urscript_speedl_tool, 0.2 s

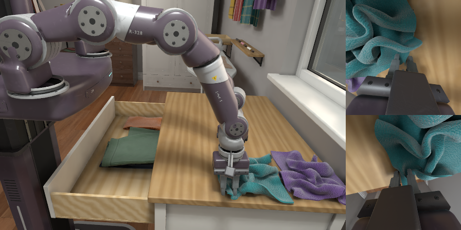R 183 505 551, 8 100 -1, 99 -8 -6, 22. L 226 505 717, 6 100 -5, -76 8 64, 23. Base. Camera 680, 1 43 90, 100 -3 0

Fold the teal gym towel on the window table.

speedl(in_tool([0.001, 0.018, -0.001, 0.02, 0.02, 0.00]), a=5) # right
rq_move(205) # right
speedl(in_tool([0.001, -0.019, -0.002, 0.00, 0.00, 0.00]), a=5) # left
rq_move(201) # left
set_base([0.000, 0.000, 0.00])
